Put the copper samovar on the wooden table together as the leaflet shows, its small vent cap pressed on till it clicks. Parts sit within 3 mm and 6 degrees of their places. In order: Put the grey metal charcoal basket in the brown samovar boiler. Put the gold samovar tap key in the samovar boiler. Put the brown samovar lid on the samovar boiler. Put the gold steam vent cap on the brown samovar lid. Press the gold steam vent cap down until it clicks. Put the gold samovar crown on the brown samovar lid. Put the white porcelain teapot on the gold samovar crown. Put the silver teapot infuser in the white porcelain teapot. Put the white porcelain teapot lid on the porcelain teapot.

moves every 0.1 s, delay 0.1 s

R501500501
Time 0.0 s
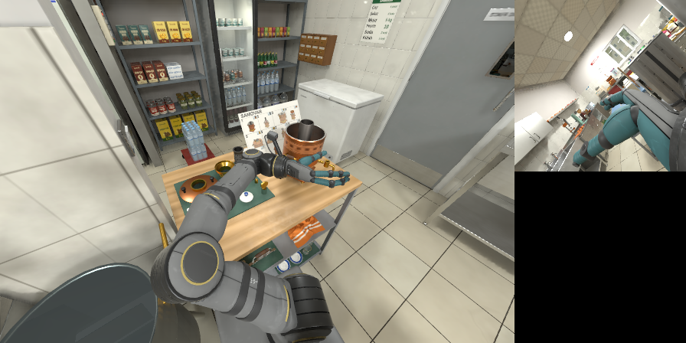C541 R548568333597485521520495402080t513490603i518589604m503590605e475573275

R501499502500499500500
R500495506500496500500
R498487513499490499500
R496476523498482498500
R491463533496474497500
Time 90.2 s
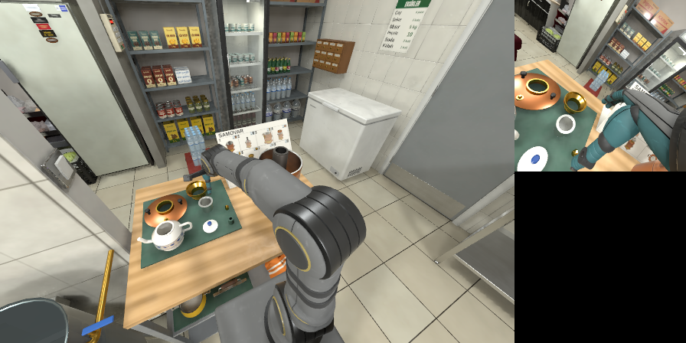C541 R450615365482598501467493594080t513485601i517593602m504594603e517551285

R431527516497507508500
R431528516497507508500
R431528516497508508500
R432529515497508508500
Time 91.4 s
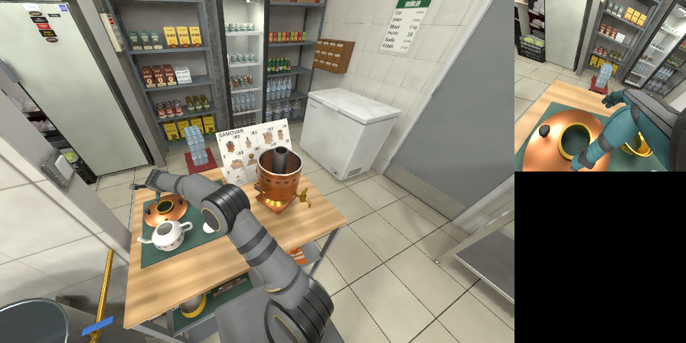C541 R397645374461592496490500600080t513485601i517593602m504594603e483582308

R501525501
R501514501
R501507500
hold
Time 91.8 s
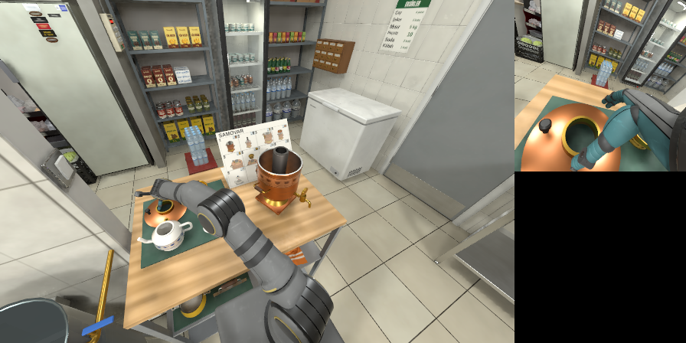C541 R397653375459591496492500600080t513485601i517593602m504594603e481584308

hold
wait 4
R502499501
hold
hold
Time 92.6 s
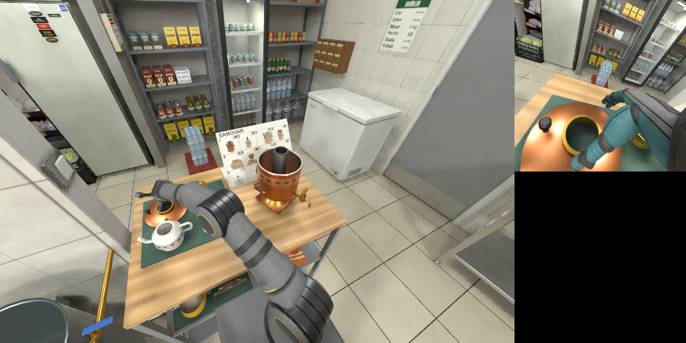C541 R397653375459591497492500600080t513485601i517593602m504594603e481584308

R501499500
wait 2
R498504500
R495510500
R492517499500499500500
R491521499
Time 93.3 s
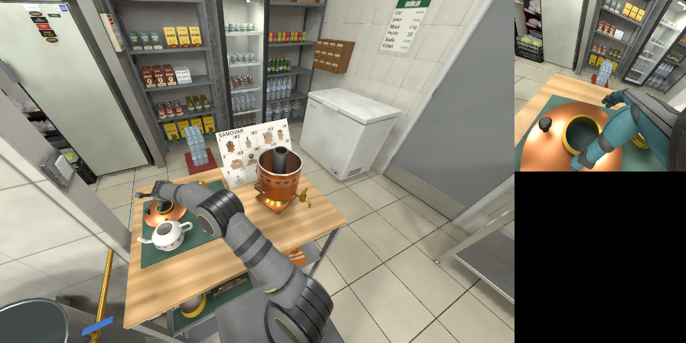C541 R396654375459591497492500600080t513485601i517593602m504594603e480586309

R494523499
R497523500
R500521500
R501517501
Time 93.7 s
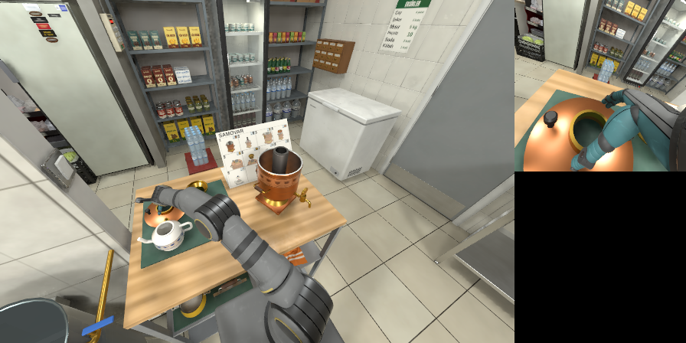C541 R394661374460591496491500600080t513485601i517593602m504594603e478590309

R501511500
hold
hold
hold
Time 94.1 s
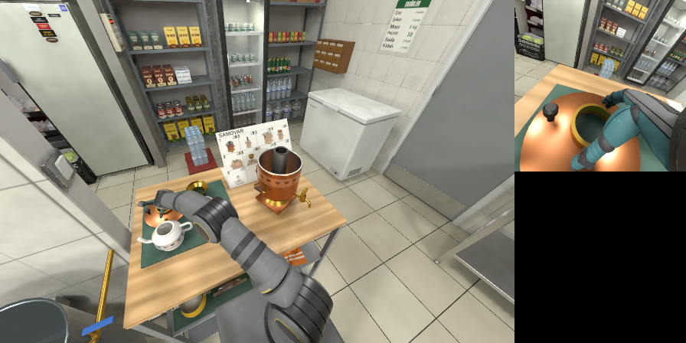C541 R394665374459591496491500600080t513485601i517593602m504594603e477592309

hold
Rt500506502i500497502m500495502
hold
Ri500496502m500495502
Ri500496502m500496501
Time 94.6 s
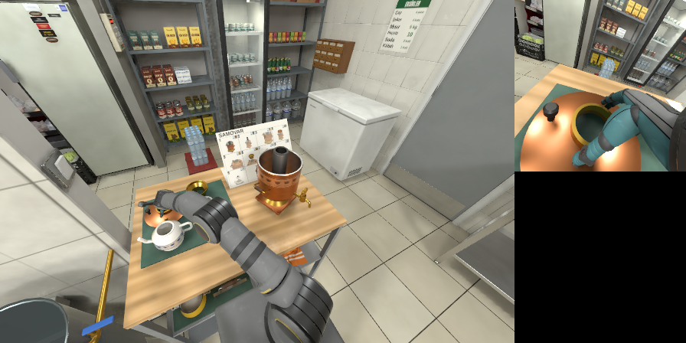C541 R394665374460591496491500600080t513490603i517590603m504589605e477592309

Ri500496502m500495501
Rt499501501m500495500
Ri500497501m500495500
Ri500495501m500495500
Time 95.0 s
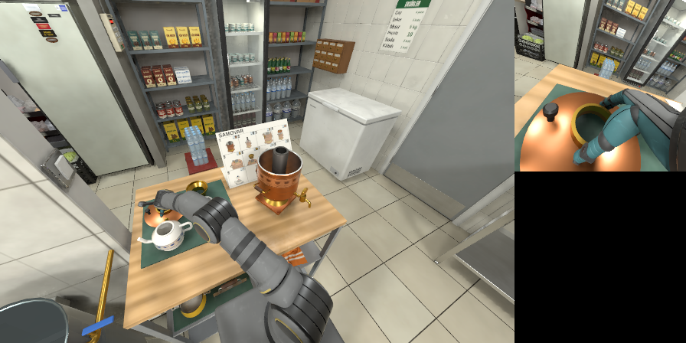C541 R394665374459591496491500600080t513491604i517587605m504585605e477592309

Rt500502501i500496500m500495500
Rt500507501i500497500m499495500
Rt500505500i500502499m499495500
Rt500504500m499495500
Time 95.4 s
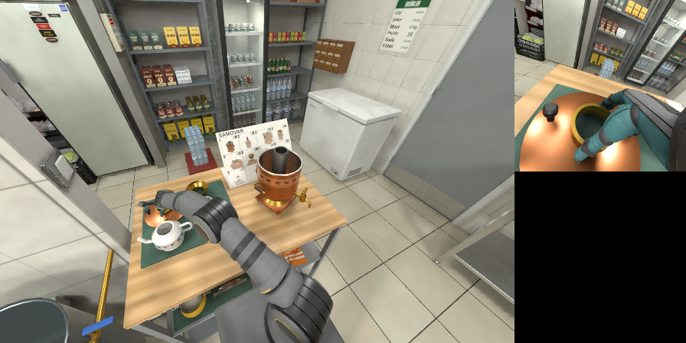C541 R394665374459591496491500600074t513495605i517583605m504581605e477592309

Rt500499500i500499500m500499500
Rt500508502i500491502m500495501
Rt501521503i500484502m500492500
Rt501529502i500481501m500489500
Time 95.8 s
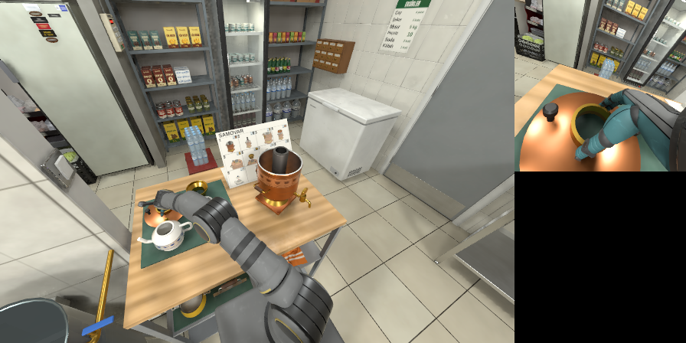C541 R394665374459591497491500600071t513497605i518580606m504580605e477592309

R500497500
R500492500t501527501
R500480500
R500465501500498501500
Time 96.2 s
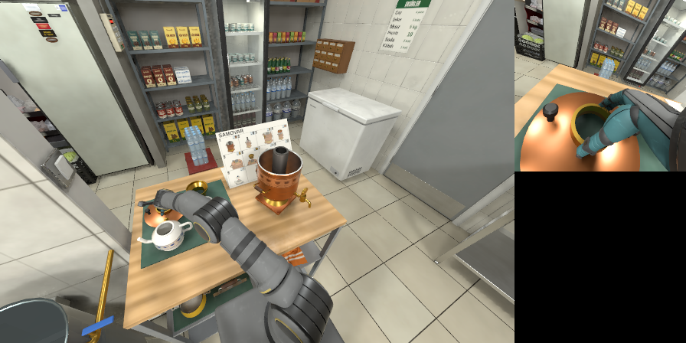C541 R394665374460591496491500600069t512498606i518580606m503580605e477592309

R504452501500497501500
R509446502500496500500
R520445503500496500500
R533445505500496500500
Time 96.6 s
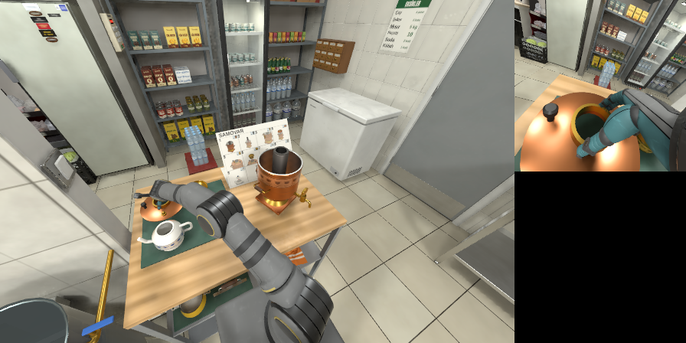C541 R396650375460591495488500599069t512498606i518580606m503580605e482583309

R546446507500495500500
R556448508500495500500
R561451509500494500500e555460499
R563453509500495500500
